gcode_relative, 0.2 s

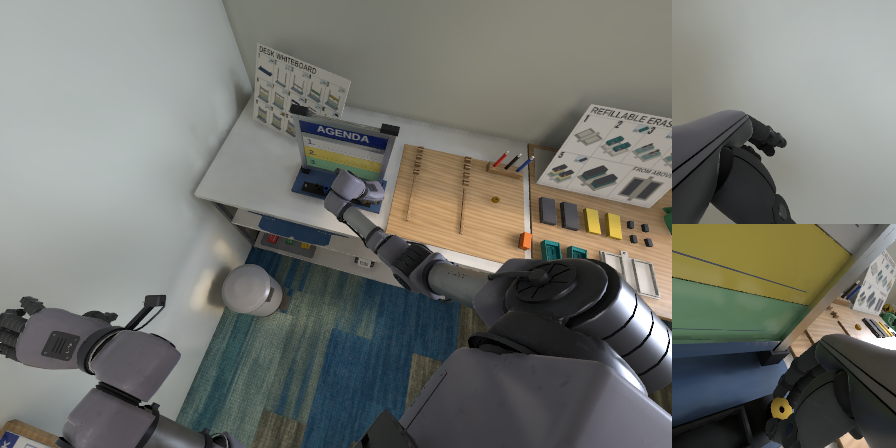R 450 -455 39, 1 1 -100, -34 -94 -1, 18, tips 15 30 124, 22 63 125, 5 62 124, -12 42 56, -28 39 51. L 560 274 397, 65 29 -71, -56 -45 -69, 96, tips 15 12 123, 26 -105 124, 5 -106 125, -16 -106 122, -40 -102 103. Base. Camera 202 -41 869, 29 -28 -92, -70 -71 0

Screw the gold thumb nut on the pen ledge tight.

T1 G91 G1 X-0.2 Y0.4 Z0.8 A-0.1 B-0.4 C-14.7 S2.8
T1 M100 (thumb) 0.3 -0.3 0.0
T1 M100 (index) 0.0 1.1 1.1
T1 M100 (middle) 0.0 1.2 1.2
T1 M100 (ring) -0.2 1.2 -0.9
T1 M100 (little) -0.3 1.0 -0.9
